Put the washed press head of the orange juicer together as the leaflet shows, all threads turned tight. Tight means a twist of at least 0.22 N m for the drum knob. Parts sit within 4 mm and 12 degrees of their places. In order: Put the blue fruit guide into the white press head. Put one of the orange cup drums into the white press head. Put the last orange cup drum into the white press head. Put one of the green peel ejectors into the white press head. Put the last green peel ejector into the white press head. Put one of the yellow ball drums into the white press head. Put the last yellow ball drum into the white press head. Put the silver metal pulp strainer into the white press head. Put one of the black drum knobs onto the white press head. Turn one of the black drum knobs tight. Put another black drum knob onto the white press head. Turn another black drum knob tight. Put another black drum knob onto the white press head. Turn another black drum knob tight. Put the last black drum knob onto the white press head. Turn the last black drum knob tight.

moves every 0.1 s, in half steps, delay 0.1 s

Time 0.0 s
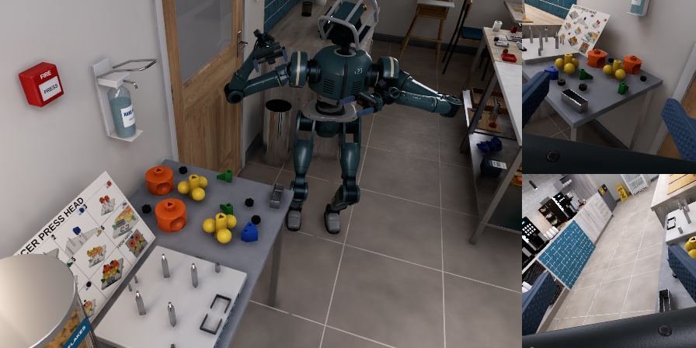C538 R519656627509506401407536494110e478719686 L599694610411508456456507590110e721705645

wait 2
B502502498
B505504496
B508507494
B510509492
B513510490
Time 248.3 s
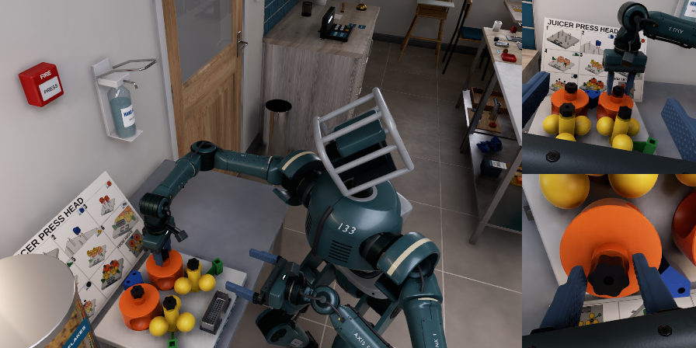C538 R438735444500600500497500400046e462691515 L496694403410508543544507590110e598705328

R500498500500380497500
R500498500500378497500
R500500500500380497500
R500500500500406497460e500498500
R500500500499454499460
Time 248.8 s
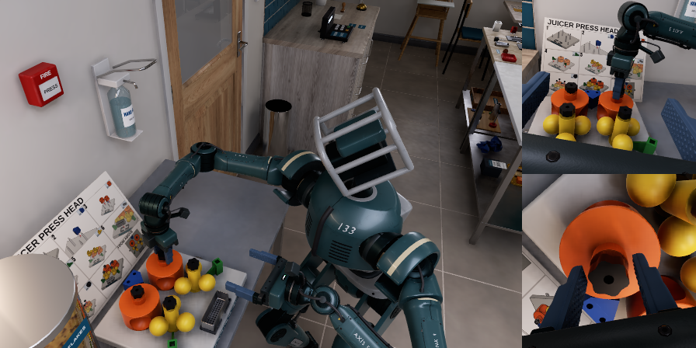C538 R438735444500600500585500447044e462692515 L496694403410508543544507590110e598705328

R500500500500488500460
R500502500500498500464
R500502500500500500500
hold
R500502500500528500500
R500502500501574501500
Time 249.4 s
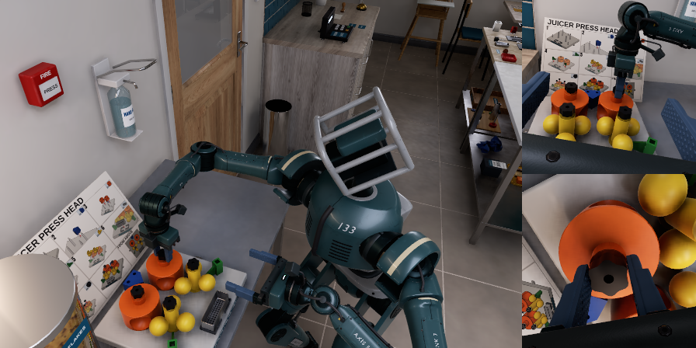C538 R438735444500600500587500451035e462692515 L496694403410508543544507590110e598705328

R500502500502608504500
R500502500502620504500e500494497
R500502500502622504500
R500502500503622503500
R500502500504622504500
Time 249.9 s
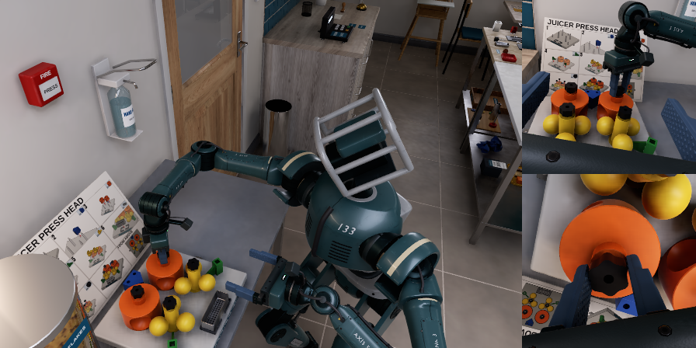C538 R438735444501600499505499400035e462691515 L496694403410508543544507590110e598705328

R500502500504620504500
R500502500503620503500e500490497
R501502499501622501500
R501502499503622503500
R501502499502620504500
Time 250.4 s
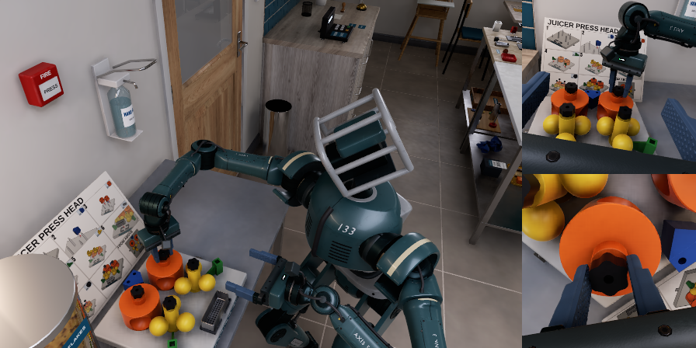C538 R438735444500600500412500452035e462690515 L496694403410508543544507590110e598705328

R499502499502620504500
R499502499500622503500
R499502499500622506500
R499502499500622506500e500492500
R499502499502622504500
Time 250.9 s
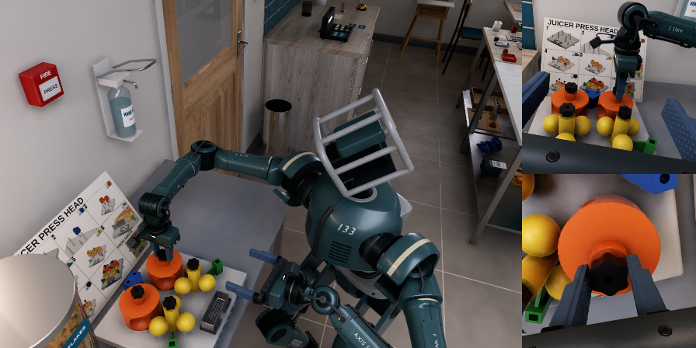C538 R438735444501600500418501557035e462690515 L496694403410508543544507590110e598705328

R499502499503622506500
R499502499503620506500
R499500499503620506500
R499500499503622503500
R499500499503622503500
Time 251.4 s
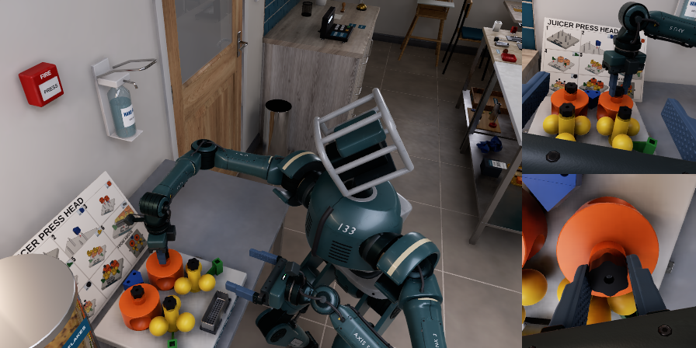C538 R438735444500600499516501599035e462690516 L496694403410508543544507590110e598705328

R500500500503620503500e500490497
R500500500503620503500
R500500500503620503500
R500500500502622504500
R500500500500594503500
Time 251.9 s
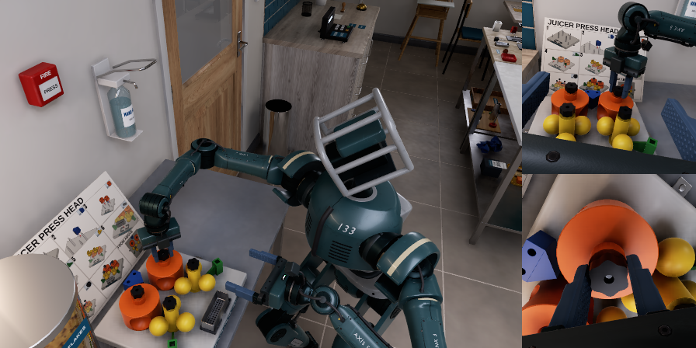C538 R438735444500600500596500529035e462689515 L496694403410508543544507590110e598705328

R500500500500548503500
hold
hold
R500500500501500501511
hold
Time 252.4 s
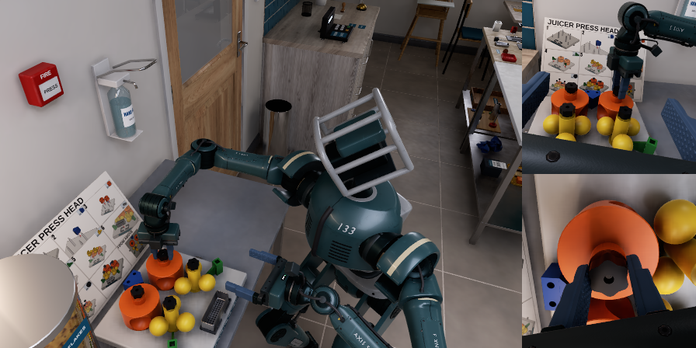C538 R438736444500600500600500497035e462689515 L496694403410508543544507590110e598705328

hold
hold
R499500501500492500500
R500500500499456499500
R500500500499418499500
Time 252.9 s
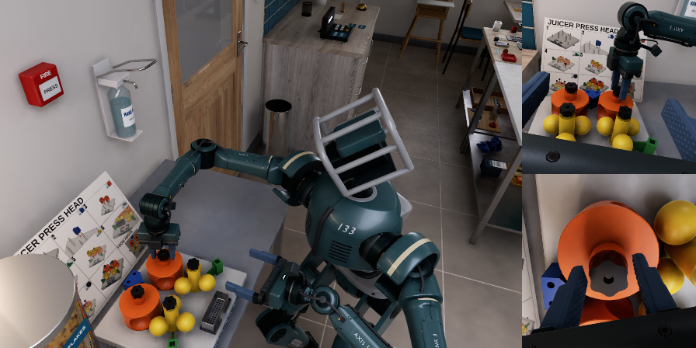C538 R438736444500600500600500503046e462689515 L496694403410508543544507590110e598705328

R500500500500398497500
R500500500500392497500e500498500
R500500500500394497500
R500500500500394497500
R500500500500394497500
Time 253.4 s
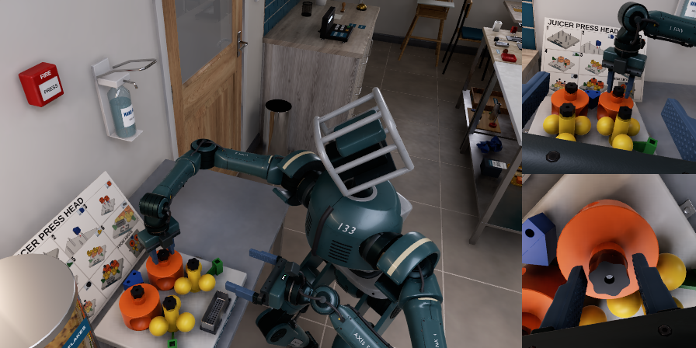C538 R438735444500600500557500582046e462690515 L496694403410508543544507590110e598705328

R500500500500392497500
R500500500500394497500
R500500500498394496500
R500498500498394496500e502496504
R500498500499392499500
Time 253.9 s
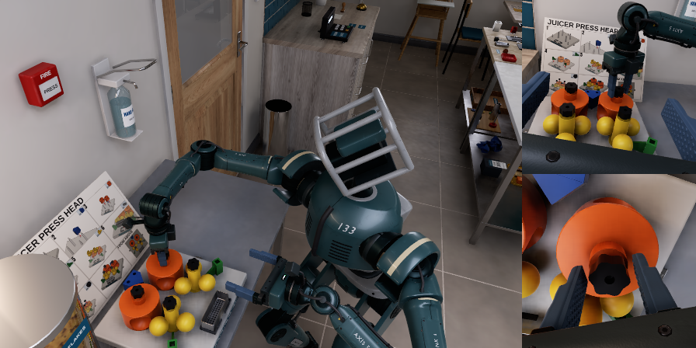C538 R438735444501600500462500593046e462690515 L496694403410508543544507590110e598705328

R500498500499392499500
R500500500500402497460
R499500501500438497460
R500500500500476500460
R500500500500496500465
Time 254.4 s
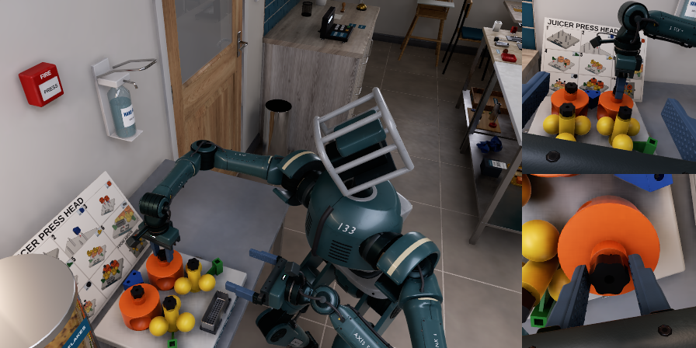C538 R438735444500600500408500540035e462690515 L496694403410508543544507590110e598705328

R500500500500508500500
R500500500500546503500
R500502500500588503500
R500502500502608504500
R500502500502612504500e500492497
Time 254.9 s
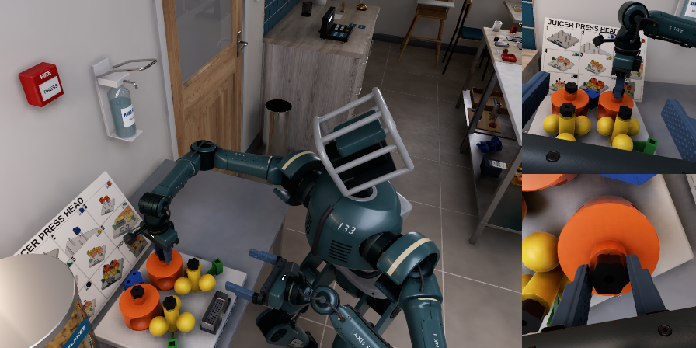C538 R438735444501600500433501574034e462691515 L496694403410508543544507590110e598705328

R500502500503612506500
R500502500503612506500
R500502500503612506500
R500502500504610504500
R500502500504610504500
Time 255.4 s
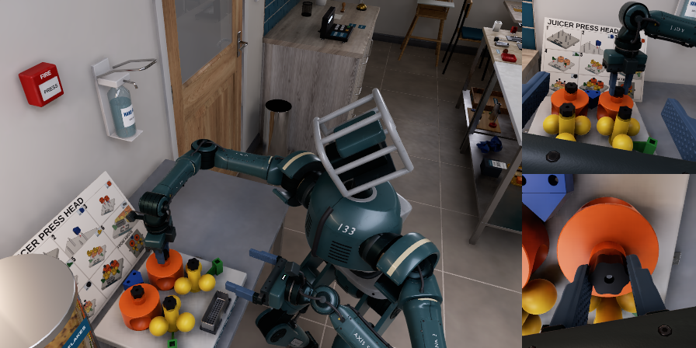C538 R438735444500600499529501596034e462690516 L496694403410508543544507590110e598705328

R500502500503606503500e498492493
R497502500501570501500
R499500501501528499500
R500500500
hold
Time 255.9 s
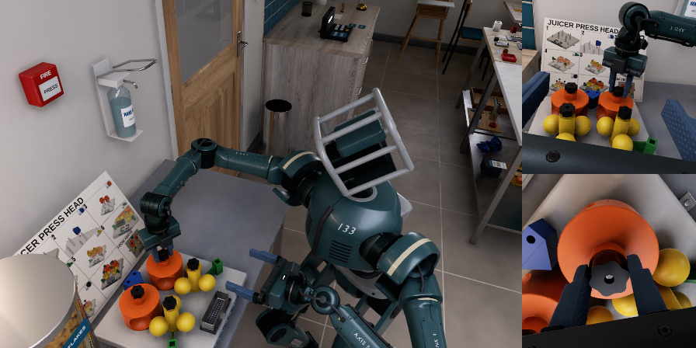C538 R438735444500600499578501563035e462689516 L496694403410508543544507590110e598705328

R500500500501502499515
hold
hold
hold
R500496500
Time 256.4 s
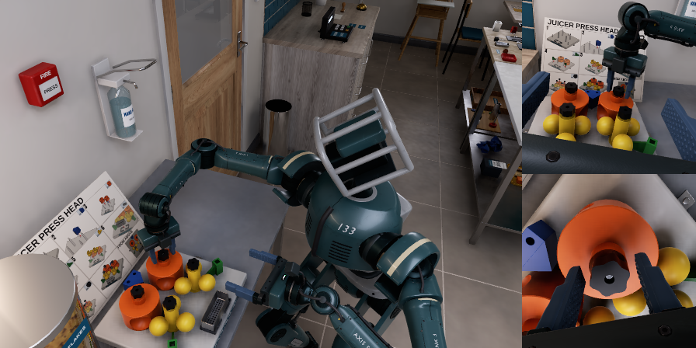C538 R438735444500600500578500562050e462689515 L496694403410508543544507590110e598705328

R500478500
R500458500501498501500
R500440500501490501500
R503434500501482501507
R506438503503466503500
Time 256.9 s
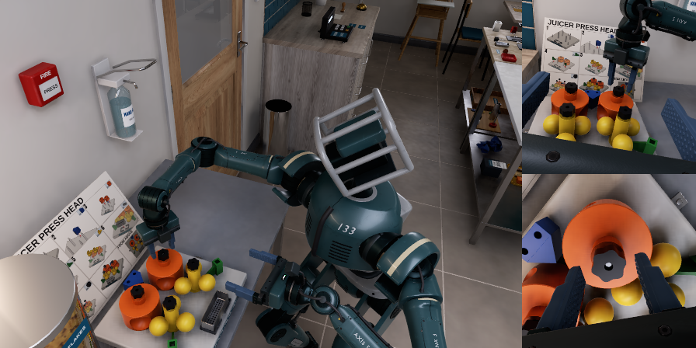C538 R438726444499600500575500566050e462685514 L496694403410508543544507590110e598705328

R509448505506450505513
R510456507506442508500
R509462508506440508505e509466511
R509468508504440507500e509468514
R509470505502438507506e508482515
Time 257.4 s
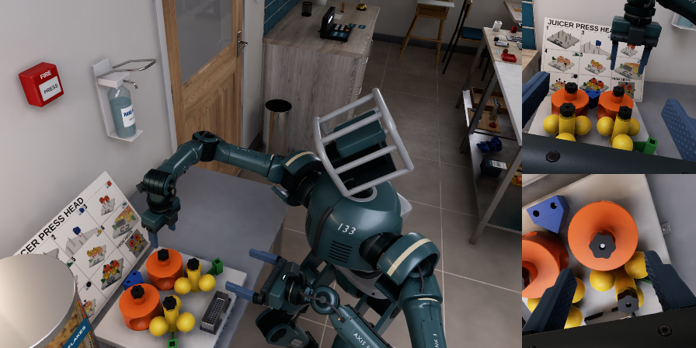C538 R441713446491600503536500593068e464678515 L496694403410508543544507590110e598705328

R510474504500438508500
R509474505500440508504
R509476505500444508500
R509482503499452507500
R506488500499464504500
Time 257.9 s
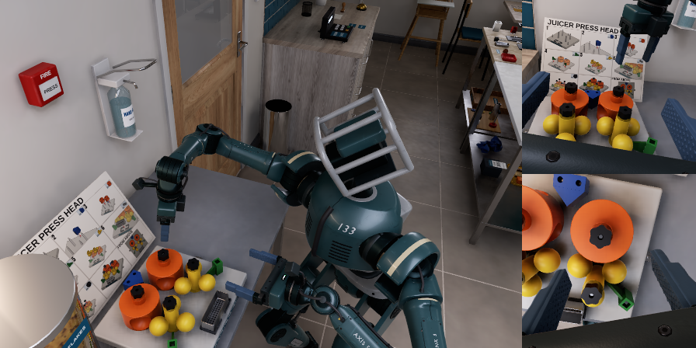C538 R443706448482598497482500598078e465677520 L496694403410508543544507590110e598705328

R503492500500478503500
R503496500499490501500
hold
R500500500500500500500
hold
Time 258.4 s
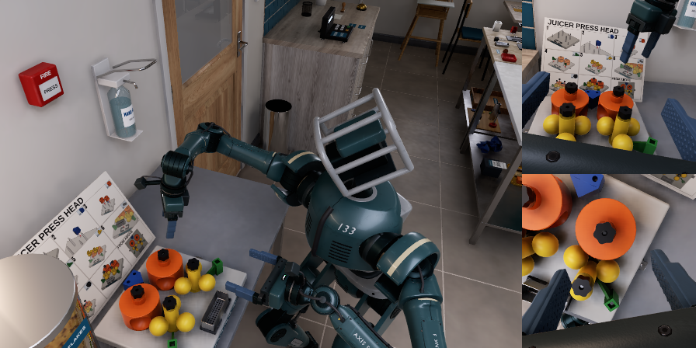C538 R444705448480598493468500595078e466677521 L496694403410508543544507590110e598705328

hold
hold
hold
hold
hold
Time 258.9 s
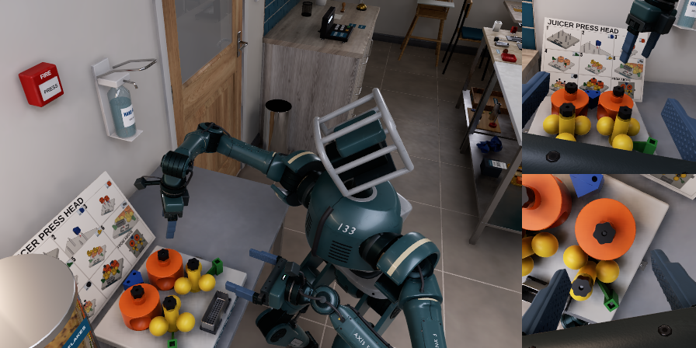C538 R444705448480598493468500595078e466677521 L496694403410508543544507590110e598705328

hold
hold
hold
hold
hold
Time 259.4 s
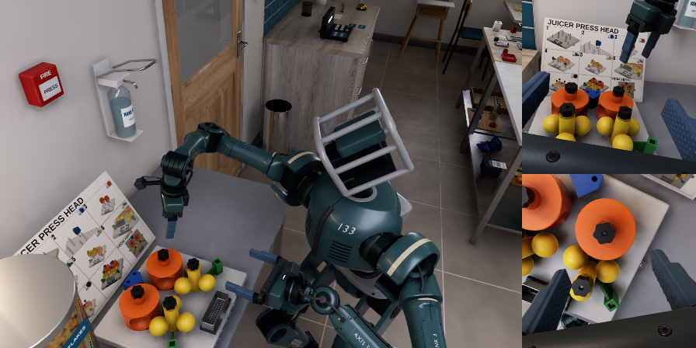C538 R444705448480598493468500595078e466677521 L496694403410508543544507590110e598705328

done
